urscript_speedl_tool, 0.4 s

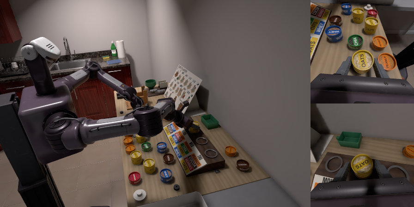R 174 639 961, 68 64 36, 48 0 -88, 68. L -139 691 966, 8 64 -76, -99 0 -11, 58. Base. Camera 735, -3 45 89, 100 7 0

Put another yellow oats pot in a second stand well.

speedl(in_tool([0.009, 0.000, -0.008, 0.00, 0.00, 0.00]), a=5) # right
rq_move(90) # right
speedl(in_tool([0.009, 0.001, -0.006, 0.00, 0.00, 0.00]), a=5) # left
rq_move(137) # left
set_base([0.000, 0.000, 0.000])
